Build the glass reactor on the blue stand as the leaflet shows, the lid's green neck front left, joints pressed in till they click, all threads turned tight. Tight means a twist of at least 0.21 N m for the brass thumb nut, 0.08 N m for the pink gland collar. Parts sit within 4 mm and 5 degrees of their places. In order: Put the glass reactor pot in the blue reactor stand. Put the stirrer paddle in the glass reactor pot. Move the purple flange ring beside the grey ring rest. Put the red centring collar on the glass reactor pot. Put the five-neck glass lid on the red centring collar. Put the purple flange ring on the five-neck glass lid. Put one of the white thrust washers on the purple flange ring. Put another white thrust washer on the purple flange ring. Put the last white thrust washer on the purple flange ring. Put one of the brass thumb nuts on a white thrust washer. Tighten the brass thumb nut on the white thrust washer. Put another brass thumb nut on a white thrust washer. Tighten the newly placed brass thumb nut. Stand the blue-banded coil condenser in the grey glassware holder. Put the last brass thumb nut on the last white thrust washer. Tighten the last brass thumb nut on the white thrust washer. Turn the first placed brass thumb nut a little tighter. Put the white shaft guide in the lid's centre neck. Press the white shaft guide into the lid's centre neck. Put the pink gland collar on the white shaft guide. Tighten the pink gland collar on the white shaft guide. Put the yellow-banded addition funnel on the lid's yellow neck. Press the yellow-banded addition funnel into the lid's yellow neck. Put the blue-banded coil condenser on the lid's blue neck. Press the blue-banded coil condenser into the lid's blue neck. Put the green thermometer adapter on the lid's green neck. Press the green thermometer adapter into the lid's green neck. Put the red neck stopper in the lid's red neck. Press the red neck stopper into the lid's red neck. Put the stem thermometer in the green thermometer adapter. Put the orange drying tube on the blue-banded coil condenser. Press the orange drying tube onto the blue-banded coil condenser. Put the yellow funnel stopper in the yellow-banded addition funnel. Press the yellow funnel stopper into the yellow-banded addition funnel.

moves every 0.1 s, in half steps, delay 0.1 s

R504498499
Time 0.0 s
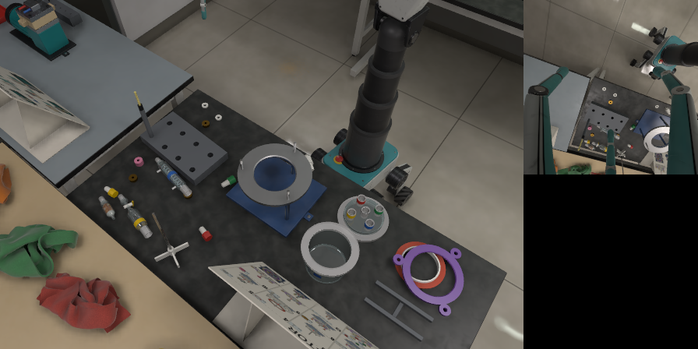C555 R460690550500600500567500426175t500404700i583548700m417548700e497630629

B503503500
B509512500
B517523500
B525534500
B532543500
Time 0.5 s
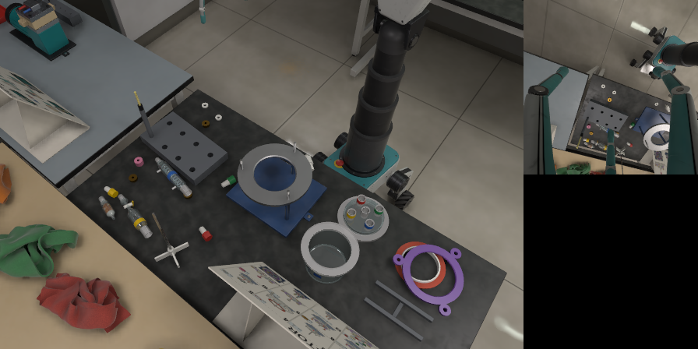C555 R460690540500600499567499426175t500404700i583548700m417548700e497630618

B536548500
B537548500
B536546500
R498500509 B532541500
B526533500
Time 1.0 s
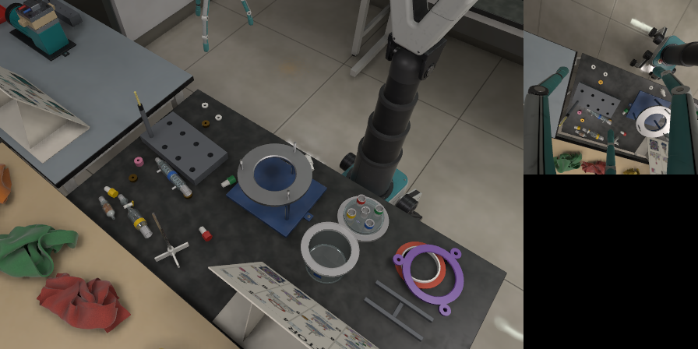C555 R465689506500600501567500426175t500404700i583548700m417548700e501630587

B519523501
B510512501
hold
hold
hold
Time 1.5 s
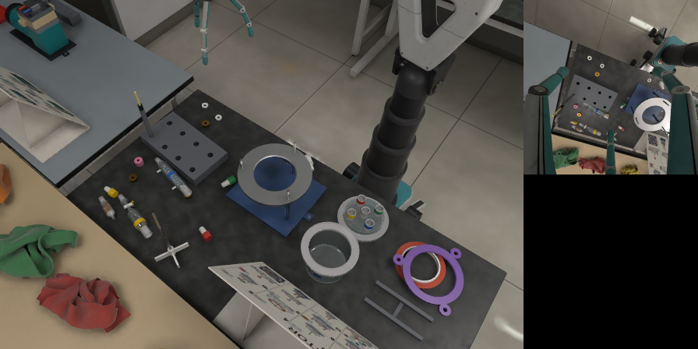C555 R464690500500600500567500426175t500404700i583548700m417548700e502631580

hold
hold
hold
hold
hold
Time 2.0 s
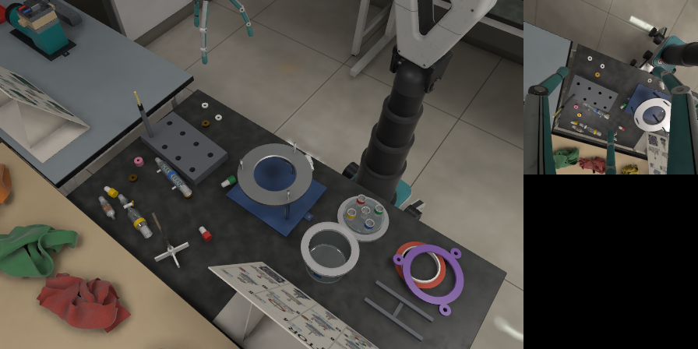C555 R464690500500600500567500426175t500404700i583548700m417548700e501630579

hold
hold
R510502489500498500500t500502500i498499500m502499500
R517506475500496500500t500508502i490494503m510494503
R531516451500490500500t500502500i499499500m501499500
R543526425500486500500t500508502i490494503m510494503
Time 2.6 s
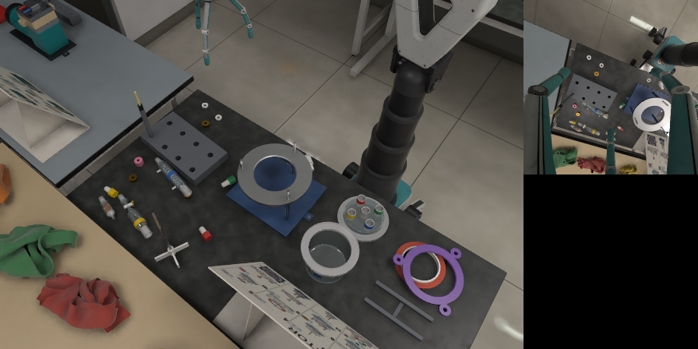C555 R466691497500600500569500427166t500409701i577544701m423544701e500630577

R559536397500480500500t500497499i504503498m496503498
R571546378500478500500
R580550363500474500500
R584554358498474500500e427486388
R586554355498474500500e429490378
